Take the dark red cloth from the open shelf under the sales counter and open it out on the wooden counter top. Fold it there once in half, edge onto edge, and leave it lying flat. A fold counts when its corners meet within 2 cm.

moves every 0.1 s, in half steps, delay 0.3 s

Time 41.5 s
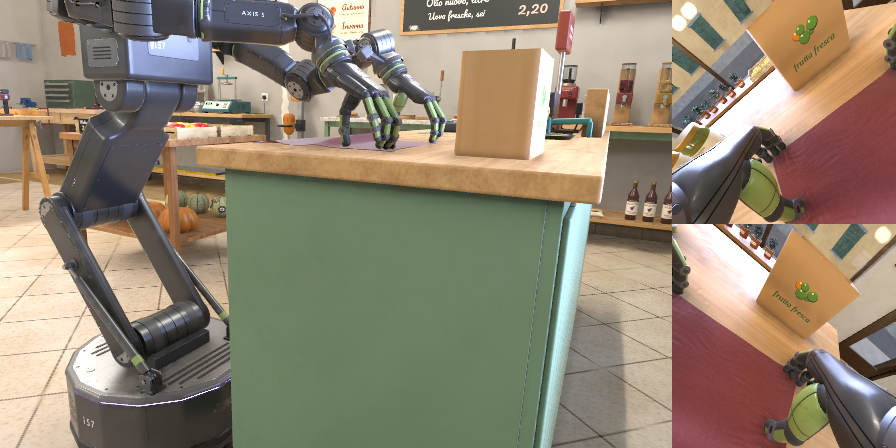C513 R514514472500600500588500452069t515508624i521592624m505591623r488586621l472588609e416461474 L544511524501600500412501548069t515495624i521410625m504411624r488417622l473417611e478481598

R504506498t501517498i500491500m500496501l500499500 L504506501t499519503i500494501m500499501r500499500l500502499
R502506497t500509498m500496500r500497500l500496500 L503504500t498530505i500484501m500491502r500495500l500493499
R501506498t500503499i500494499m500496500r500494500l500494500 L503502500i500480501m499488502l500494500
R501506498t499482502i500505500m500501501r500503500l500503500 L504506501t500516500i500485499m499490501l500494499
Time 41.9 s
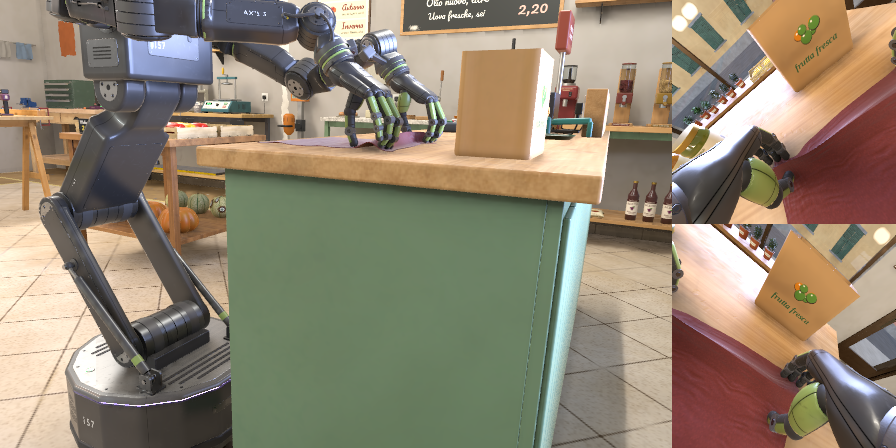C513 R515514471501600500588499452054t515517624i521585626m504587625r488584621l472586610e417461475 L545511524501600499412501548021t517462620i521428624m504422624r488420622l473419610e478480597

R501506498t499482502i500507500m500503501 L504506501t500510499i500498499m499493500
R502504497i501509500m499505501 L504506501i500504500
R504506498t500490500 L504506501t500503500l500499500
R504506498t500493499m499505501 L504506501t500498501m500497501
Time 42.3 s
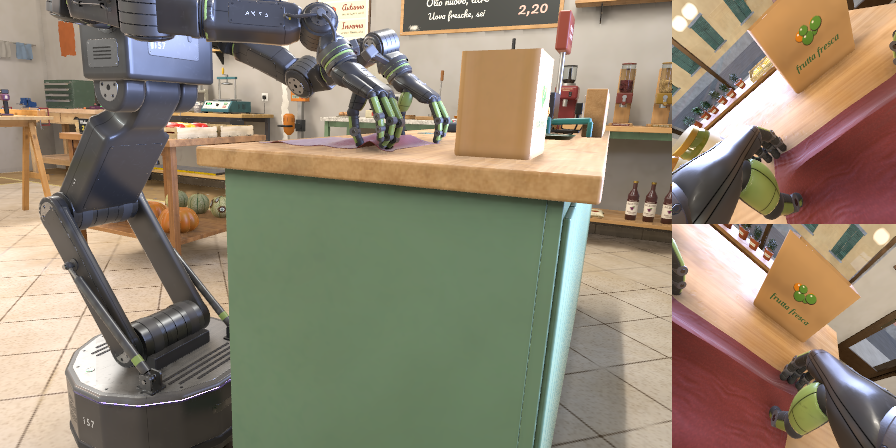C513 R517514470501600499588499452047t515519624i521581625m504582625r488582621l472584610e418461476 L546511523501600499412501548064t515491624i521409625m504414625r488415622l473414609e479479596

Ri500501500m500506501 Lt500497501
Rm500507501 Lt500496500
Rt500501500i500499500 Lm501498501
Rt500503500i500498500 Lt501496500
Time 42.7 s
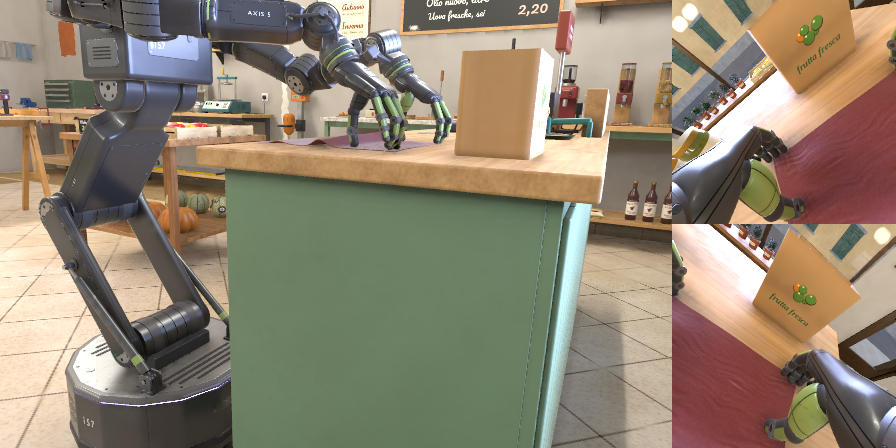C513 R518514470501600500588499452063t515507624i522588625m504583625r488586621l472587610e419461477 L547511523501600499412501548066t515495624i521414625m503413625r488415622l473412609e479478595

Rm500503502r500499500 Lm501499501
R498488499500500500500t500507500i500494500m500497501r500495500l500496500 L500488503500500500500
R500462497500500497500t500507501m500496501 L502462501498500499500m500500501
R485438504i500494500r500495500 L489438509t500501500m500501500
R460428519498500499500t500505500i500494500m500495499r500495500l500497499e472468463 L464430524500500497500m500503499
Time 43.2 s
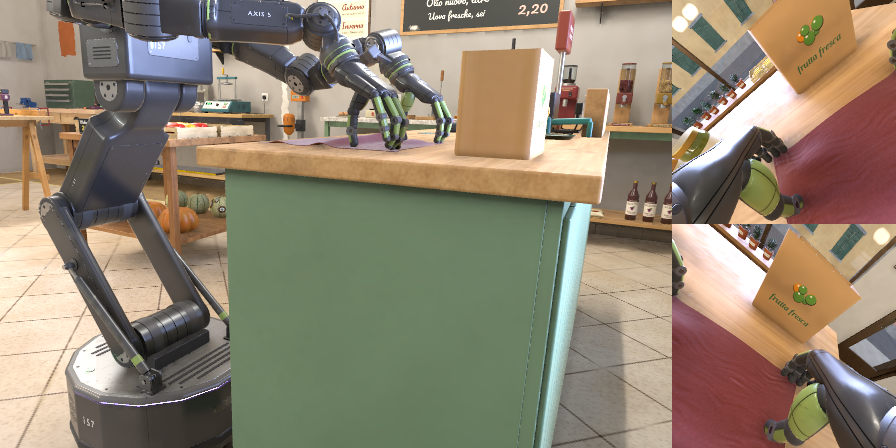C513 R518514470501600499588499452064t515507624i521587625m504585625r488586621l472587610e419461477 L547511523501600499412501548062t515491624i521414625m504413625r488415622l473412609e479477594

R431436532t500499500i500500501m500499500r500495500l500495500e454472451 L438438540500500500500
R411448543500500503500t501509499i499495500m500497500r500498500l500497500 L418450550500500503500e505528552
R399468547502500504500t500500499i500499500m501500500 L408466558502500504500
R398482548502500504500t501513498i500492499m500496499 L403482559
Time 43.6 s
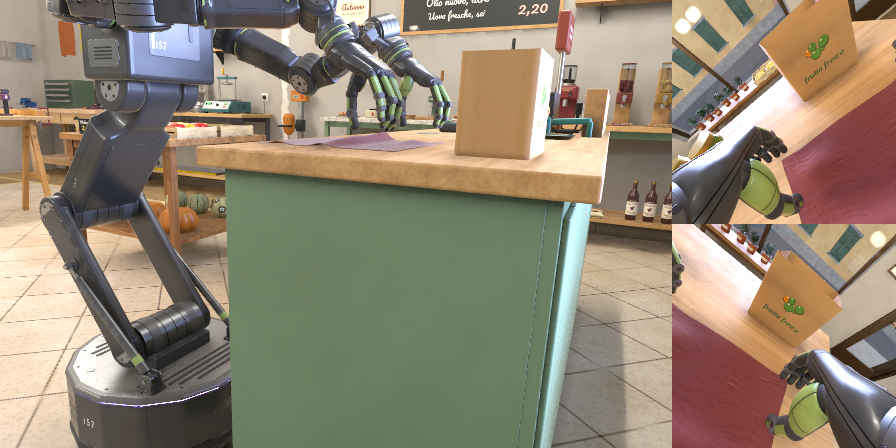C513 R515504471502600499587498451051t515514625i521580625m504581625r488580621l472583610e415456472 L545501524502600499412503548062t515491624i521414625m504413626r488415622l473412609e480477598

R397496550t499498500i500499500m500498500 L402494561502500504500
R396504552e447500471 L400504559
R396510552i500503500 L400508559
R397510553 L400508559
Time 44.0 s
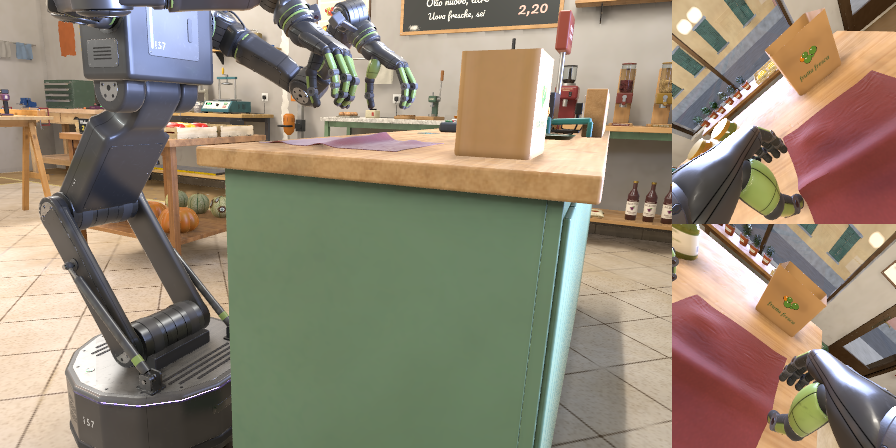C513 R495496480501600499587498451044t515519624i521576625m504579625r488578621l472580610e402454462 L526493536502600499412502548061t515491624i521414625m504414625r488415622l473412609e480485610

R424508539i500501500 L425506545
R465502519 L465504522
hold
hold
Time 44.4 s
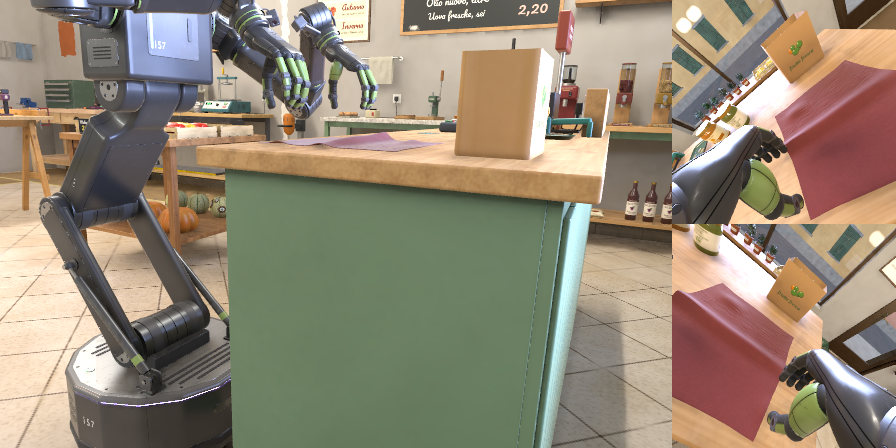C513 R474498491501600500587499451045t515517624i521577625m504577625r488578621l472580610e391455456 L505495548501600499412501548061t515491624i521414625m504414625r488415622l473412609e475494621

R499500502
hold
hold
L494496501
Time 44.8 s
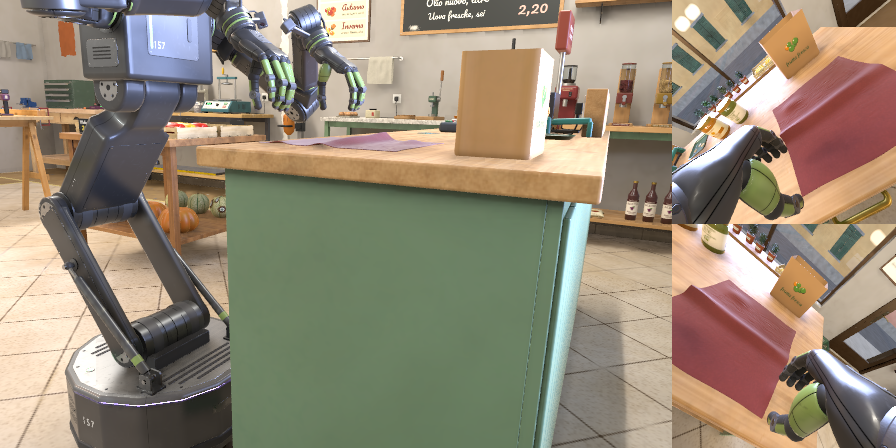C513 R469498494501600500587499451045t515517624i521577625m504577625r488578621l472580610e389456455 L501496551501600500412501548061t515491624i521414625m504414625r488415622l473412609e474496623

hold
hold
hold
hold
